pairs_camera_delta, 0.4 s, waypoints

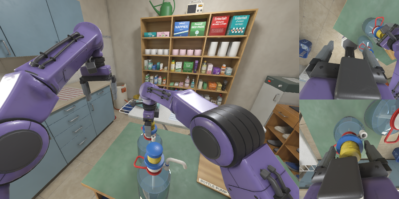R 1 151 589, 0 89 45, -15 44 -88, 92. L -196 -12 453, 0 90 44, 99 -5 11, 94. Base. Camera 640, 0 -90 -44

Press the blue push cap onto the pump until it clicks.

R: position x=+6 y=-64 z=-32 rotation rx=+0.1 ry=-1.8 rz=-0.8 | L: position x=+0 y=+0 z=+0 | base forward=+0 left=+0 turn_left=+0.0
